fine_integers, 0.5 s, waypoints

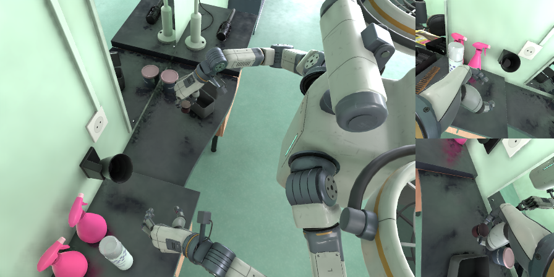R 458 -178 135, 8 -11 -99, 78 62 -1, 18, tips 13 24 124, 15 69 126, 7 45 63, -10 43 56, -22 42 51. L 375 253 201, 39 -71 -59, -88 -48 0, 52, tips 15 -13 124, 24 -80 126, 6 -81 126, -10 -41 66, -21 -39 59. Camera 228 479 973, 11 -54 -84, -96 -28 5
45775,-17765,13536,13146,27172,-991,1810,1347,2361,12403,1476,6881,12551,658,4462,6306,-979,4279,5553,-2171,4161,5050,37526,25294,20108,21094,-12507,10753,5248,1492,-1312,12417,2389,-8034,12554,616,-8087,12581,-983,-4061,6636,-2103,-3939,5947

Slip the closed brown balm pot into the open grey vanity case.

45170,-21056,13536,17528,23730,-1302,242,1479,4178,11919,1752,4892,11983,658,4465,6298,-990,4301,5522,-2102,4082,5124,37243,26262,20508,21128,-12448,10777,5352,1518,-1254,12419,2389,-8055,12549,612,-8081,12585,-986,-4070,6609,-2077,-3943,5959
